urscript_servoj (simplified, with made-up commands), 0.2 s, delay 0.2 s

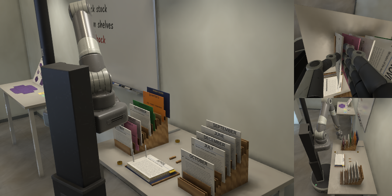R joints -62 36 -16 132 -43 9 100, 395 256 165, 27 -7 -96, 94 -22 28, 3, tips 0 -20 176, 30 8 189, 0 6 188, -30 7 188. Torso joints 921. Base. Camera -889 -1152 861, 71 64 -28, 66 -75 -6
servoj([-1.0829, 0.6201, -0.2868, 2.3116, -0.7439, 0.1557, 1.7458])
rq_move(251)
set_thumb([0.000, -0.020, 0.176])
set_index([0.030, 0.008, 0.189])
set_middle([0.000, 0.006, 0.188])
set_ring([-0.030, 0.007, 0.188])
set_torso([0.921])
set_base([0.000, 0.000, 0.0000])

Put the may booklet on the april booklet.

servoj([-1.1320, 0.6720, -0.3247, 2.3070, -0.7171, 0.1057, 1.7975])
set_index([0.030, 0.009, 0.189])
set_middle([0.000, 0.006, 0.187])
set_base([0.000, 0.000, 0.0005])
